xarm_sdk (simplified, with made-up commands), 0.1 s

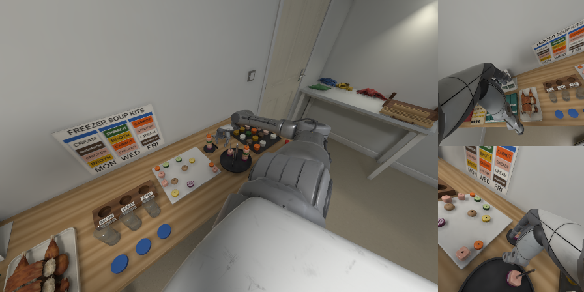R 436 -670 142, 1 29 -96, 100 -6 0, 24, tips 14 23 134, 16 79 136, 7 47 80, -11 44 71. L 473 118 636, 0 0 -100, -100 0 0, 104, tips 9 10 133, 25 -112 135, 6 -113 135, -11 -113 131. Base. Head -59 43. Camera 96 -74 764, 37 -63 -68, -86 -51 0
right.set_servo_cartesian([435.7, -669.9, 142.0, -179.7, -16.6, 86.5])
right.set_gripper_position(193)
right.move_thumb(14.1, 23.3, 134.1)
right.move_index(15.8, 78.7, 135.8)
right.move_middle(7.0, 47.3, 79.6)
right.move_ring(-10.7, 43.8, 71.3)
left.set_servo_cartesian([473.4, 118.0, 635.6, 179.8, 0.1, -90.0])
left.set_gripper_position(850)
left.move_thumb(8.8, 9.9, 133.1)
left.move_index(24.9, -112.5, 134.8)
left.move_middle(6.5, -112.6, 135.3)
left.move_ring(-11.3, -113.2, 131.3)
base.move(0.0, 0.0, 0.0)
head.move(-59.1, 43.0)

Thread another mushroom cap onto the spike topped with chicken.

right.set_servo_cartesian([463.6, -632.1, 121.4, -180.0, -16.8, 86.6])
right.set_gripper_position(273)
right.move_thumb(13.1, 16.5, 134.1)
right.move_index(16.3, 85.5, 135.8)
right.move_middle(7.0, 47.6, 79.5)
right.move_ring(-10.6, 43.8, 71.4)
left.set_servo_cartesian([473.3, 117.9, 635.6, 179.9, 0.0, -90.0])
base.move(-0.1, 0.1, 0.0)
